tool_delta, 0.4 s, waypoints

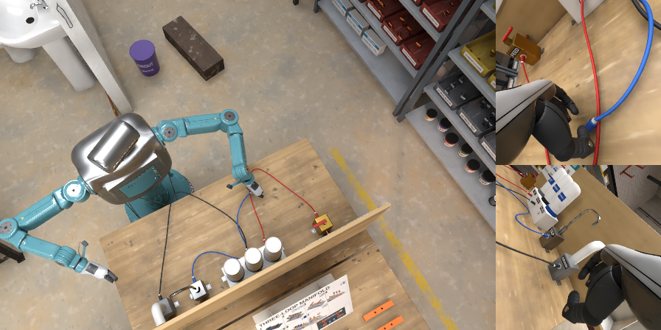R -653 1718 173, 26 93 -25, 88 -34 -34, 14, tips 17 27 107, 17 68 108, 6 44 74. L -34 1874 618, -9 97 24, -79 -21 57, 14, tips 18 -27 106, 17 -67 108, 6 -43 74. Base. Camera 1897, -3 93 38, 100 3 0

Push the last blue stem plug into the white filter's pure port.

R500500500500500500501t501500500i500500500m500500500 L502495520499500500497t500498500i501503499m500500499 B500500500
